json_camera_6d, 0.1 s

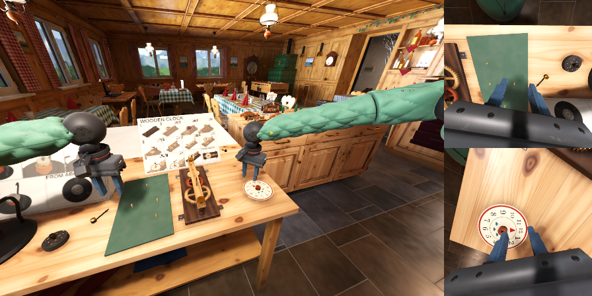R 124 125 686, -1 89 45, -85 -25 47, 40. L -353 137 490, 0 89 46, -100 4 -8, 43. Base. Camera 496, 0 -89 -45
{"right": {"position": [0.124, 0.125, 0.686], "rotation": [-0.533, 0.380, -0.756, -0.846, -0.246, 0.473], "gripper": 0.040}, "left": {"position": [-0.353, 0.137, 0.490], "rotation": [0.086, 0.455, -0.886, -0.996, 0.039, -0.076], "gripper": 0.043}, "base": [0.000, 0.000, 0.000]}

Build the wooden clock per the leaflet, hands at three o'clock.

{"right": {"position": [0.155, 0.146, 0.682], "rotation": [-0.473, 0.396, -0.787, -0.881, -0.218, 0.419], "gripper": 0.040}, "left": {"position": [-0.353, 0.137, 0.491], "rotation": [0.088, 0.454, -0.886, -0.996, 0.036, -0.080], "gripper": 0.043}, "base": [0.000, 0.000, 0.000]}
